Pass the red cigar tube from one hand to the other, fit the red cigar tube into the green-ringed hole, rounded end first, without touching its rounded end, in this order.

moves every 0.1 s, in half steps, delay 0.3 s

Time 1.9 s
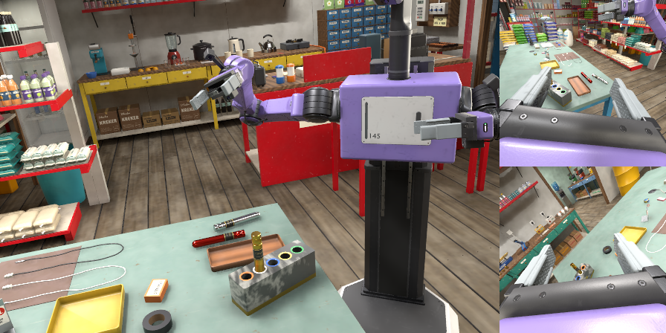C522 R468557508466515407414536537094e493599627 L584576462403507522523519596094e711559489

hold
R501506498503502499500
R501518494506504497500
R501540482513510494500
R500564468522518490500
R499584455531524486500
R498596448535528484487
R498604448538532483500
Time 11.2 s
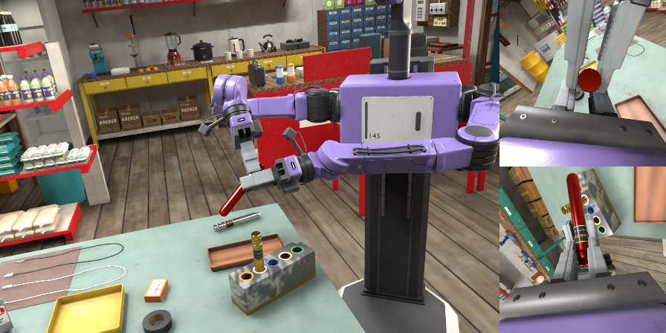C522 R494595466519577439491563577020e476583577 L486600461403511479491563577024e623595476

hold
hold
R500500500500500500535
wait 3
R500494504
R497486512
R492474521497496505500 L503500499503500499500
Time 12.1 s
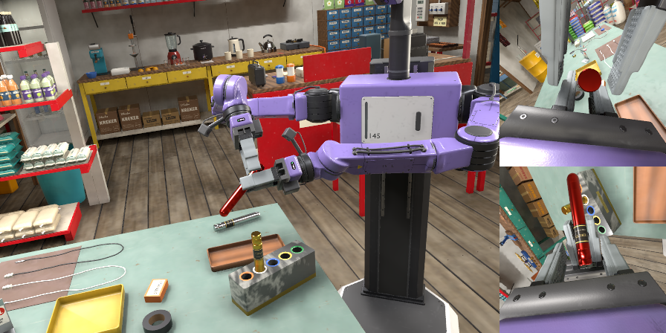C522 R494595466519577439491563577055e476583577 L486600461403511479491563577024e623595476

R486462531493488512500 L508500498505500496500
R478456538488478521520 L516500493513500489500
R469458542485470526500 L527502490520500482500
R462466541484468528531 L536504486527500474500
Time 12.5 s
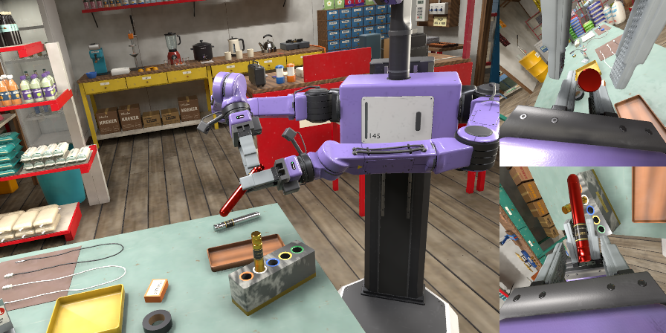C522 R493592468519577439489564576055e476582579 L486600461403512479491563577024e624595475

R456478535486468529500 L542506483532498470500
R459492527488474525500 L547506479534496466500
R467500517492480518500 L550506478535492465500
R478504510494488510500 L550508478535492465500
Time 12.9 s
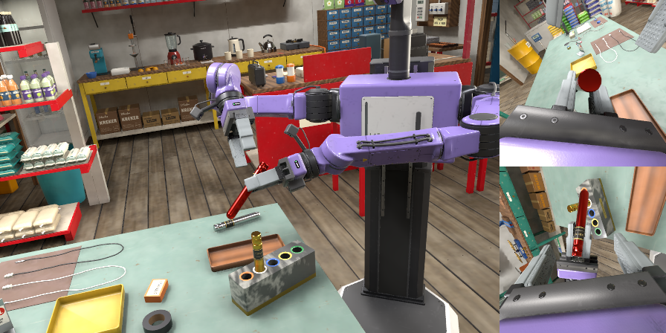C522 R489587474518575436471566569094e476582584 L490601460404522481496556583024e626587474

L551510481535490465500
L550512483535490465500
R498500499 L550514485535490465500
L550516485535488465500
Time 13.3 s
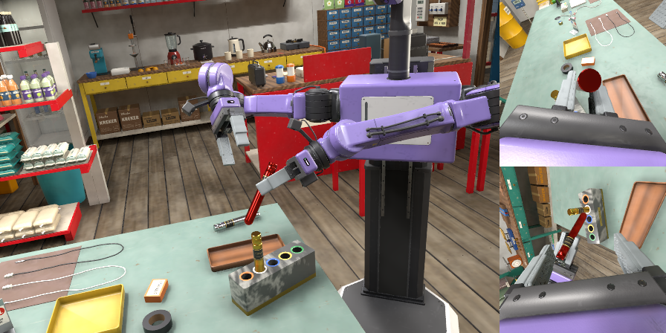C522 R484587477518573434458566562094e476582588 L497602456411542483501540591024e629571474

L549520487533488464500
L548526486531486463500
L545532487530484464500
L539536488527484465500
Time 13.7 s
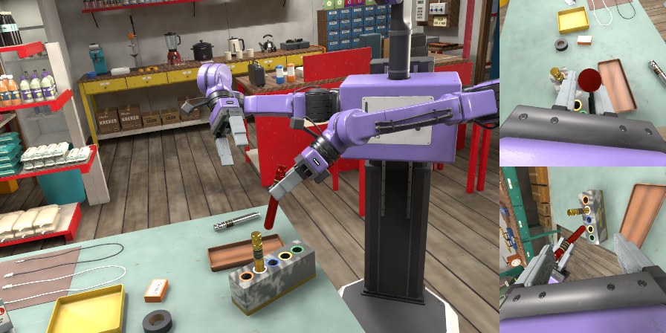C522 R483587477518573434457566562094e476582589 L506604453423562488501521598024e631567474

L533538491526484467500
L525538494522486471500
L515536497515490479500
L508528498508494486500
